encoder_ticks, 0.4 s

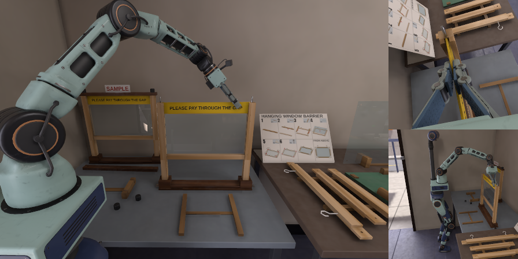R joints 33 39 -7 67 -34 53 -112, 511 -540 438, 1 -64 -77, -100 -1 0, 3. Torso joints 403. Base. Camera -335 -364 582, 95 2 -30, 2 -100 -1
2424,2495,1970,2808,1665,2647,768,3,403,0,0,2048

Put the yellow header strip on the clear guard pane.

2423,2496,1970,2812,1664,2642,771,0,403,0,0,2048
